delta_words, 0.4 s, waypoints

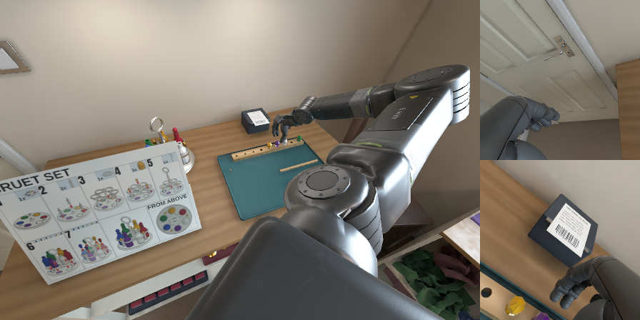R 186 528 634, 0 100 0, -35 0 94, 32, tips 15 23 125, 24 70 126, 7 70 126, -10 40 66, -21 39 60. L -580 146 78, 0 100 0, 81 0 -59, 96, tips 15 12 123, 21 -106 124, 4 -106 125, -13 -107 122, -28 -104 102. Base. Head -54 46. Camera 604, 2 73 68, 100 -2 0

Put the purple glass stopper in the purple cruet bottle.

R left 3 down 33 away 1 tipaway 0 close 1t500500500i500500500m500499500r500500499l500500500 L away 1 tipaway 0 B500500500
